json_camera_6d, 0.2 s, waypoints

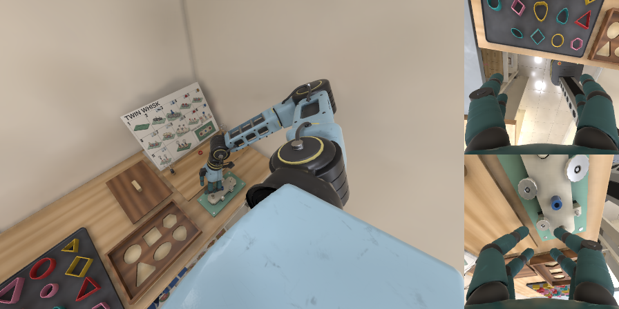R -101 135 679, -27 72 64, 48 68 -56, 36, tips 22 -26 131, 19 26 132, -19 21 131, -19 -21 131. L -432 428 165, 0 64 77, 56 -64 53, 112, tips 19 66 131, 19 -66 131, -19 -66 131, -19 66 131. Base. Head -56 51. Camera 688, 0 -63 -77
{"right": {"position": [-0.101, 0.135, 0.679], "rotation": [0.838, -0.156, 0.523, 0.475, 0.681, -0.557], "gripper": 0.036, "thumb": [0.022, -0.026, 0.131], "index": [0.019, 0.026, 0.132], "middle": [-0.019, 0.021, 0.131], "ring": [-0.019, -0.021, 0.131]}, "left": {"position": [-0.432, 0.428, 0.165], "rotation": [-0.831, -0.429, 0.355, 0.556, -0.642, 0.527], "gripper": 0.112, "thumb": [0.019, 0.066, 0.131], "index": [0.019, -0.066, 0.131], "middle": [-0.019, -0.066, 0.131], "ring": [-0.019, 0.066, 0.131]}, "base": [0.000, 0.000, 0.000], "head": [-0.982, 0.882]}

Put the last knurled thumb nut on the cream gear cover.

{"right": {"position": [-0.099, 0.119, 0.667], "rotation": [0.744, -0.259, 0.616, 0.621, 0.609, -0.493], "gripper": 0.028, "thumb": [0.019, -0.022, 0.131], "index": [0.019, 0.022, 0.131], "middle": [-0.019, 0.022, 0.131], "ring": [-0.019, -0.021, 0.131]}, "left": {"position": [-0.430, 0.429, 0.164], "rotation": [-0.831, -0.430, 0.352, 0.556, -0.642, 0.527], "gripper": 0.112, "thumb": [0.019, 0.066, 0.131], "index": [0.019, -0.066, 0.131], "middle": [-0.019, -0.066, 0.131], "ring": [-0.019, 0.066, 0.131]}, "base": [0.000, 0.000, 0.000], "head": [-0.973, 0.880]}
